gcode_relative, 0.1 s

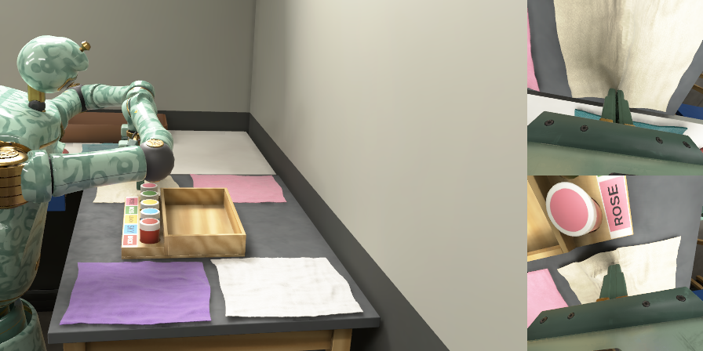R 415 151 45, 1 0 -100, -100 -1 -1, 0. L 415 340 46, 0 -1 -100, -100 1 0, 2. Base. Camera 417 -1481 585, 19 94 -29, 98 -18 6

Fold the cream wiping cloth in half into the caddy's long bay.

T1 G91 G1 X0.7 Y-0.3 Z-0.7 A0.0 B0.0 C0.0 S40.0
T2 G91 G1 X-0.3 Y-0.2 Z-4.7 A0.0 B0.0 C0.0 S0.0
